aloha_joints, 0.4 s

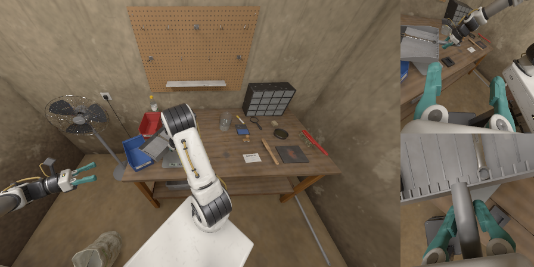R joints 16 38 -8 114 -112 -14 -96, 487 -330 219, 42 -2 -91, 16 -98 9, 17. L joints 13 44 10 86 -116 -93 -118, 490 43 419, -23 -95 -20, -96 18 23, 72. Torso joints 830. Camera -1 -61 912, 47 -51 -73, -73 -68 0
[0.228, 0.763, 0.170, 1.506, -2.032, -1.627, -2.051, 1.00, 0.271, 0.656, -0.148, 1.984, -1.953, -0.242, -1.678, 0.23, 0.830]

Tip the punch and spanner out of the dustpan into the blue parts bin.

[0.229, 0.761, 0.170, 1.508, -2.032, -1.627, -2.052, 1.00, -0.292, 0.613, -0.581, 2.048, -2.229, -0.142, -1.272, 0.00, 0.830]
